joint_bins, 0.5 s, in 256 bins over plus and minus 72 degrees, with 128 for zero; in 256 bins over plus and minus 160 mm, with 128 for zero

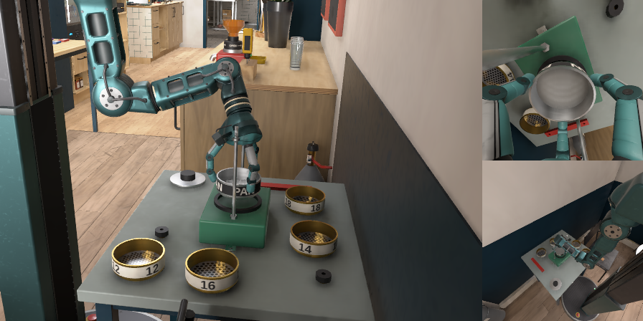R joints -9 -1 110 -36 -90 -120, 403 -16 126, 0 0 -100, -54 84 0, 99, tips 0 -58 153, 49 28 152, -51 29 153. Torso joints 774. Base. Camera 471 -1029 561, -6 93 -36, 100 8 4

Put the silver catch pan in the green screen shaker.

128 128 129 128 127 127 144 128 128 128 128 128 128 128 128 128 116 128 128 128
